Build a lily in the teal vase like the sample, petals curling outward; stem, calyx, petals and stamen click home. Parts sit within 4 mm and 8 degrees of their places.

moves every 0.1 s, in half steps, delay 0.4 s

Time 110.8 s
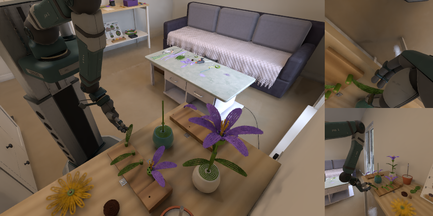C542 R458639370574514434504597525022t515528624i523565626m506565626e444518385

hold
hold
Rt500505500i500494500m500494500
hold
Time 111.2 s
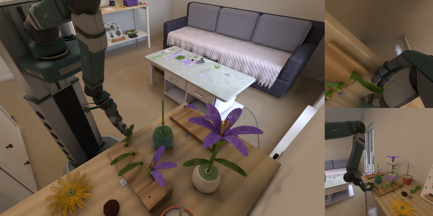C542 R461640367573514433503597524022t515528624i523565626m506565626e444518385

Rt500505500i500493499m500494499
Rt500504500i500493499m500494499
Rt500504500i500494500m500495500
Rt500504500i500495500m500496500
R500500500500500500500t500504500i500501500m500495500
Rt499505500m500501500
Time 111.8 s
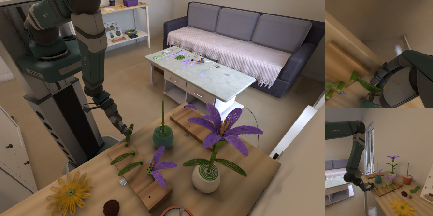C542 R461640367573514433503597524010t516533624i524559625m506559625e444518385

Rt500503499i499495499m500498499
Rt501507497i499492498m500496497
Rt501510495i499491497m499492496
Rt501511496m499494497
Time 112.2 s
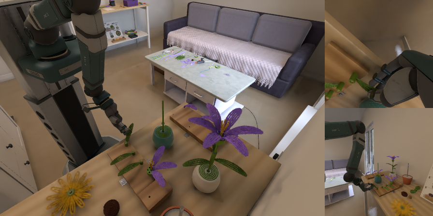C542 R461640367573514434503597525004t515537625i524557626m507555626e444519385

Rt501512496
Ri498494498
hold
hold
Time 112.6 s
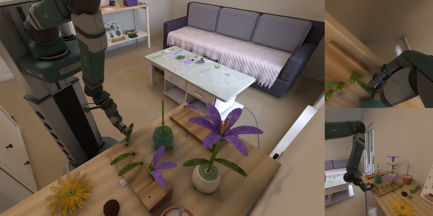C542 R461640367573514433503597525001t515537624i524554625m506554625e444518385

R500490500
R500478500
R500470500
R502464498
